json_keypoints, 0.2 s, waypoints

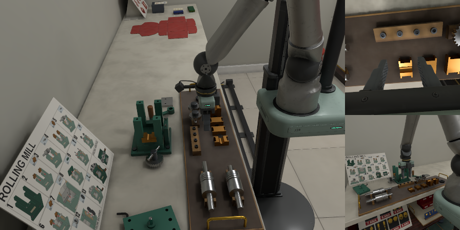R 138 -351 113, 0 0 -100, -100 0 0, 50. Base. Camera 973 -439 718, -83 -3 -56, 1 100 -7
{"arm": {"points": [137.7, -351.0, 233.4, 172.8, -351.4, 113.5, 102.9, -351.4, 113.4]}, "base": [0.0, 0.0, 0.000]}

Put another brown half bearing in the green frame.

{"arm": {"points": [135.3, -312.6, 198.4, 170.4, -312.5, 78.5, 100.5, -312.5, 78.4]}, "base": [-0.2, 0.0, 0.000]}
